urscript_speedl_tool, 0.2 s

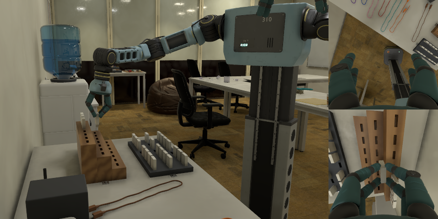R -262 249 1111, -16 99 -6, -93 -17 -32, 6, tips 19 -12 130, 19 11 130, -19 11 130, -19 -12 131. L 295 -93 711, 0 100 0, -77 0 64, 112, tips 19 66 131, 19 -66 131, -19 -66 131, -19 66 131. Base. Camera 468, 0 20 98, 100 -1 0

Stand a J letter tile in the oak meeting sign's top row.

speedl(in_tool([-0.059, 0.103, 0.039, 0.05, -0.02, 0.00]), a=5) # right
rq_move(255) # right
set_thumb([0.000, 0.000, 0.000]) # right
set_index([0.000, 0.000, 0.000]) # right
set_middle([0.000, 0.000, 0.000]) # right
set_ring([0.000, 0.000, 0.000]) # right
speedl(in_tool([0.000, 0.000, 0.000, 0.00, 0.00, 0.00]), a=5) # left
rq_move(0) # left
set_thumb([0.000, 0.000, 0.000]) # left
set_index([0.000, 0.000, 0.000]) # left
set_middle([0.000, 0.000, 0.000]) # left
set_ring([0.000, 0.000, 0.000]) # left
set_base([0.000, 0.000, 0.00])
